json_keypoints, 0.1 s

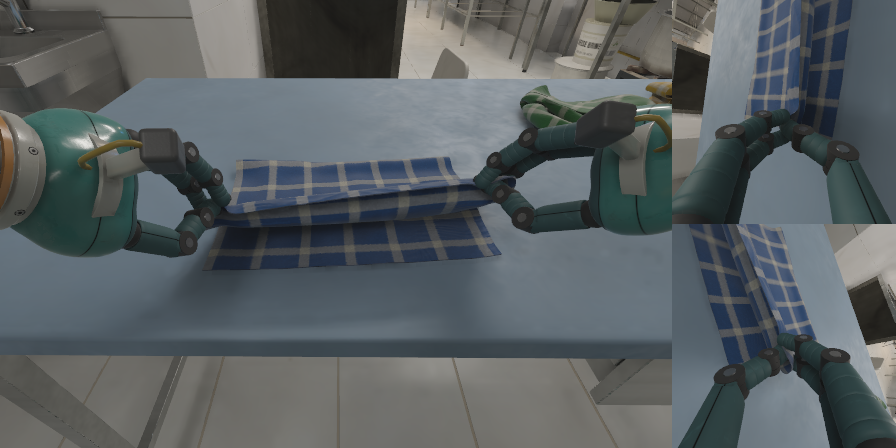R 466 -159 874, 68 48 -55, 70 -21 68, 0, tips 0 -1 144, 12 1 146, -12 3 147. L 443 120 870, 70 -33 -64, -70 -12 -70, 0, tips 0 5 144, 12 -2 146, -12 0 145. Base. Head 0 40. Camera 193 0 1054, 76 0 -64, 0 -100 0
{"right": {"points": [384.2, -216.1, 940.6, 458.9, -156.5, 867.4, 473.0, -160.8, 880.9], "thumb": [0.0, -1.0, 143.9], "index": [11.5, 1.2, 146.5], "middle": [-11.5, 2.7, 146.8]}, "left": {"points": [359.2, 159.0, 947.0, 435.7, 118.7, 863.2, 449.7, 121.2, 877.2], "thumb": [0.0, 4.8, 144.1], "index": [11.5, -2.3, 146.1], "middle": [-11.5, 0.5, 145.1]}, "base": [0.0, 0.0, 0.000], "head": [-0.002, 0.700]}

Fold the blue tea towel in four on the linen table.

{"right": {"points": [380.6, -219.1, 929.0, 455.8, -160.7, 855.2, 469.8, -165.0, 868.8], "thumb": [0.0, 20.9, 129.8], "index": [11.5, -17.5, 135.8], "middle": [-11.5, -16.8, 136.0]}, "left": {"points": [356.1, 160.9, 935.5, 432.7, 121.8, 851.2, 446.8, 124.2, 865.2], "thumb": [0.0, -16.9, 130.8], "index": [11.5, 16.4, 136.3], "middle": [-11.5, 16.5, 136.2]}, "base": [0.0, -0.1, 0.000]}
